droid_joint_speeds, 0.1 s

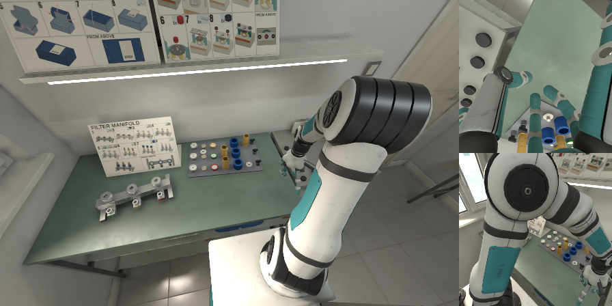R joints 29 17 124 0 39 -95, 431 -204 126, -1 0 -100, 39 92 0, 26, tips 0 -21 146, 113 -37 129, 13 17 146, -13 17 146, -113 -37 129. Torso joints 713. Base. Camera 18 172 817, 65 -12 -75, -18 -98 0

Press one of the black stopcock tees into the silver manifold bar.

[-0.34, 0.40, -0.60, -0.04, 0.24, 1.09, 0.83, 0.000, 0.000, 0.000, 0.000, 0.000, 0.000, 0.000, 0.000, 0.000, 0.000, 0.000, 0.000, 0.000, 0.000, 0.000, 0.000, 0.000, 0.000, 0.00]
